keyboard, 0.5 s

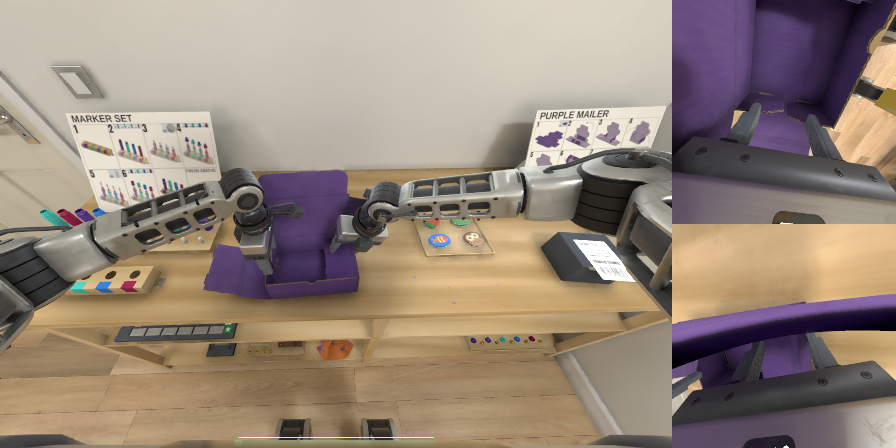R 24 478 340, -33 93 17, 94 30 16, 55. L -162 460 301, 0 100 1, 7 1 -100, 63. Base. Head 0 49. Camera 1341, 0 75 66, 100 0 0

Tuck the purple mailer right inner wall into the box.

R> d4 f30 w1 i1 e3 l15 x14 L> z2
